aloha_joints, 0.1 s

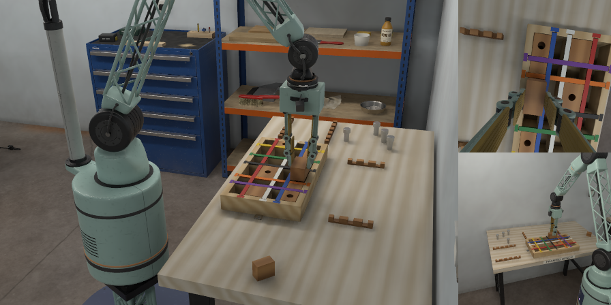R joints 55 21 123 0 37 100, 369 -478 954, 0 0 -100, -43 91 0, 44. Torso joints 21. Base. Camera -787 -1360 1682, 62 65 -44, 71 -71 -4
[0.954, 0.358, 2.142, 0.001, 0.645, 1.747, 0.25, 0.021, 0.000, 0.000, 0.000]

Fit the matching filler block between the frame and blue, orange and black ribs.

[0.953, 0.361, 2.153, -0.001, 0.622, 1.750, 0.20, 0.021, 0.000, 0.000, 0.000]
